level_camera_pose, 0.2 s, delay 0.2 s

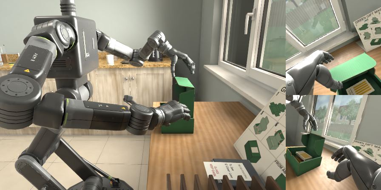R 107 306 688, 28 71 64, 77 -57 29, 43, tips 15 17 124, 21 76 125, 4 76 126, -13 76 122, -28 78 109. L 198 195 1000, 14 97 -21, -99 15 2, 82, tips 15 2 125, 21 -95 125, 4 -95 125, -12 -96 122, -28 -96 106. Base. Camera 1216, -1 29 96, 100 3 0
R527577422528571564577443529043t500500500i500500500m500500500r500500500l500500500 L550549500514597479401515502082t500500500i500500500m500500500r500500500l500500500 B500500500

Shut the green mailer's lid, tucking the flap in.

R518576415536574557559435548043l501501499 L550549487517598499402517506082r500500499
